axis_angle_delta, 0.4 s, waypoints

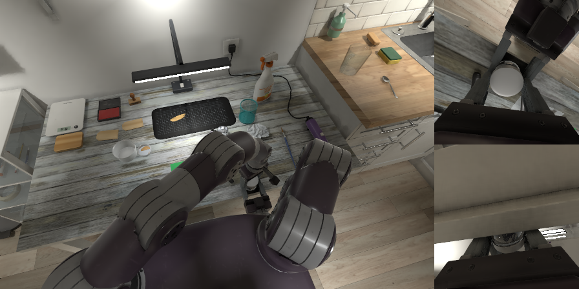R 330 -239 19, 100 -2 2, 2 100 0, 60. L 333 -239 49, 1 -1 -100, -32 95 -1, 62. Camera 9 -20 873, 53 -13 -84, -24 -97 0

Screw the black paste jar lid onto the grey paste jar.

right position: 0.0 0.1 -0.1; rotation: -0.08 0.08 0.99 5.6; gripper: 5.0
left position: 0.0 -0.1 -0.2; rotation: 0.01 -0.01 -1.00 51.7; gripper: 5.2
